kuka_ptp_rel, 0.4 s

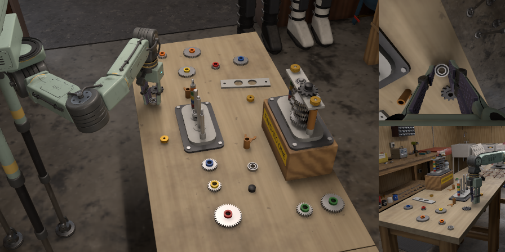R joints 63 100 -82 126 102 -90 4, 609 6 36, 0 0 -100, -86 51 0, 30. Torso joints 607. Base. Camera 540 -1266 1054, 11 73 -68, 98 -19 -4

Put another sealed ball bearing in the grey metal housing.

PTP_REL {A1 3.53, A2 4.35, A3 9.10, A4 -5.84, A5 8.32, A6 -6.56, A7 -6.58}
GRIP(19.9)
